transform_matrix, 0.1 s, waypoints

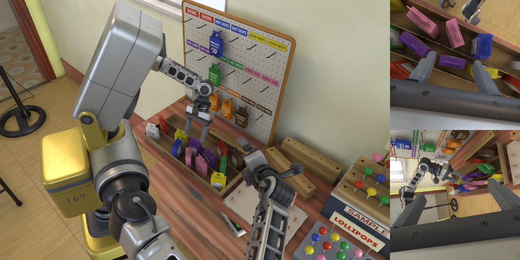R 405 -126 355, 23 85 -47, 26 -52 -81, 110. L 374 227 130, -35 -24 -91, -56 83 0, 66. Base. Camera 62 -569 1002, 26 66 -70, 92 -38 -1
right matrix: 0.938 0.260 0.229 0.405 -0.064 -0.519 0.852 -0.126 0.341 -0.814 -0.470 0.355; gripper: 0.110
left matrix: -0.750 -0.563 -0.348 0.374 -0.511 0.826 -0.238 0.227 0.421 -0.001 -0.907 0.130; gripper: 0.066
base: 0.000 0.000 0.000

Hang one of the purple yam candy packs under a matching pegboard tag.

right matrix: 0.938 0.260 0.229 0.404 -0.064 -0.519 0.852 -0.126 0.340 -0.814 -0.470 0.355
left matrix: -0.749 -0.565 -0.345 0.374 -0.512 0.825 -0.239 0.227 0.420 -0.002 -0.908 0.119
base: 0.000 0.000 -0.001
